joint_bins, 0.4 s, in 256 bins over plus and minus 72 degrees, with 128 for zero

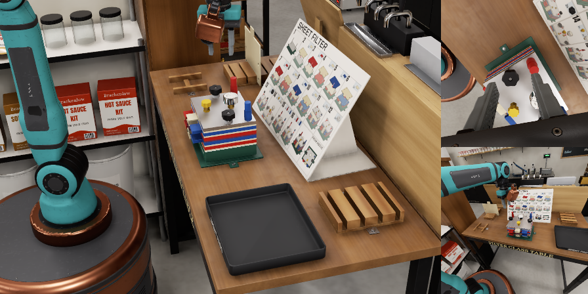R joints 27 -8 100 0 88 93, 521 -230 235, 0 0 -100, 87 -50 0, 44. Camera -73 -1692 897, 31 79 -52, 92 -39 -4

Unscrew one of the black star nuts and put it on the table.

131 126 133 128 124 203 101
